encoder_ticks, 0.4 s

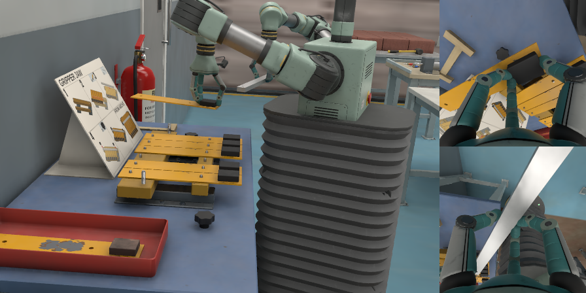R joints 112 63 -88 132 -111 123 28, 340 -282 184, 0 0 -100, -100 0 0, 21, tips 0 -30 147, 9 10 142, -7 10 142. L joints 116 23 -106 109 137 -93 115, 441 69 153, 3 0 -100, -99 -12 -3, 32, tips 0 56 146, 4 -6 145, -6 -6 145. Torso joints 288. Base. Camera -247 1578 516, 36 -88 -30, -92 -39 5
3325,2767,1045,3546,790,3446,2365,21,0,-30,147,9,10,142,-7,10,142,3373,2313,840,3293,3608,994,3361,32,0,56,146,4,-6,145,-6,-6,145,288,0,0,2048

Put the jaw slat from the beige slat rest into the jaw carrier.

3328,2767,1047,3546,791,3448,2364,5,0,6,127,9,-13,135,-7,-13,135,3384,2334,842,3342,3601,1000,3368,36,0,23,141,-24,14,117,24,14,117,288,0,0,2048
